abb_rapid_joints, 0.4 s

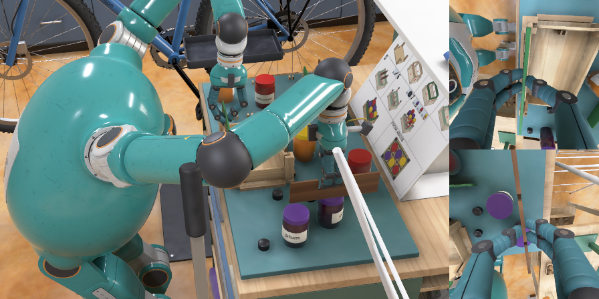R joints 141 81 -101 99 -69 96 -47, 489 -299 1058, 0 -12 -99, 1 -99 12, 0, tips 0 -9 145, 12 6 146, -12 8 146. L joints 152 54 -100 123 -49 67 87, 315 26 1017, -10 -6 -99, 99 1 -10, 0, tips 0 9 145, 12 -7 146, -12 -7 146. Torso joints 411. Base. Camera 177 -1278 1935, 8 78 -62, 99 -13 -4
T_ROB_R: MoveAbsJ [140.6,80.7,-100.9,99.3,-68.7,96.5,-46.7], vmax, fine, tool0;
T_ROB_R: g_MoveTo 0.0;
T_ROB_R: Set_thumb [0.0,-8.6,145.3];
T_ROB_R: Set_index [11.5,6.3,146.2];
T_ROB_R: Set_middle [-11.5,7.9,145.9];
T_ROB_L: MoveAbsJ [151.7,54.5,-99.8,123.0,-48.8,67.1,86.5], vmax, fine, tool0;
T_ROB_L: g_MoveTo 0.0;
T_ROB_L: Set_thumb [0.0,8.7,144.8];
T_ROB_L: Set_index [11.5,-6.7,146.2];
T_ROB_L: Set_middle [-11.5,-7.3,145.9];
Set_torso [411.0];
Set_base [0.0,0.0,0.0];

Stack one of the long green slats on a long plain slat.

T_ROB_R: MoveAbsJ [140.6,80.8,-100.9,99.3,-68.7,96.5,-46.7], vmax, fine, tool0;
T_ROB_R: Set_thumb [0.0,15.7,131.3];
T_ROB_R: Set_index [11.5,-20.5,129.4];
T_ROB_R: Set_middle [-11.5,-12.8,134.3];
T_ROB_L: MoveAbsJ [151.4,54.1,-100.8,124.5,-50.8,65.3,88.3], vmax, fine, tool0;
T_ROB_L: Set_thumb [0.0,-18.3,128.7];
T_ROB_L: Set_index [11.5,16.2,134.2];
T_ROB_L: Set_middle [-11.5,12.1,136.0];
Set_base [-0.1,0.2,0.0];
